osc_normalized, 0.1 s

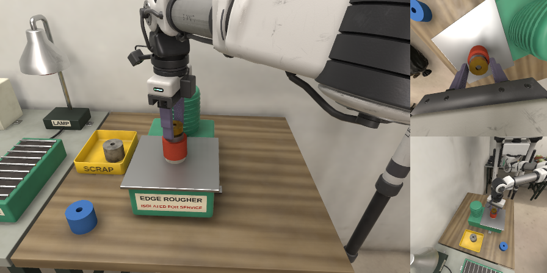R 705 -81 185, 0 0 -100, -28 -96 0, 48. Base. Camera 636 405 480, 0 -84 -55, -100 -1 2

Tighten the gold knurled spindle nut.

[0.000, 0.000, 0.000, -0.004, 0.004, 0.023, 0.85, 0.000, 0.000, 0.000]
